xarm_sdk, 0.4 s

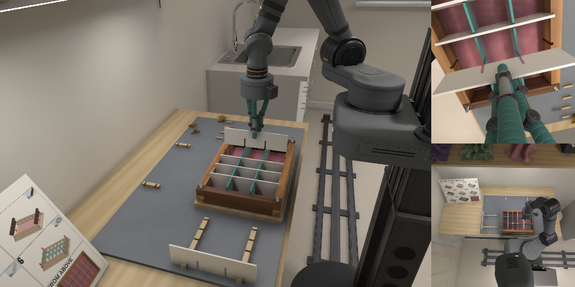R 391 2 156, 0 0 -100, 87 50 0, 8. Base. Camera 206 933 671, 29 -82 -50, -95 -31 -3
arm.set_servo_cartesian([391.4, 2.3, 156.5, -179.8, 0.1, 120.1])
arm.set_gripper_position(56)
base.move(0.0, 0.0, 0.0)

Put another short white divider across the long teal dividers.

arm.set_servo_cartesian([392.4, 2.6, 148.7, -180.1, -0.3, 120.1])
arm.set_gripper_position(0)
base.move(0.1, 0.0, 0.0)
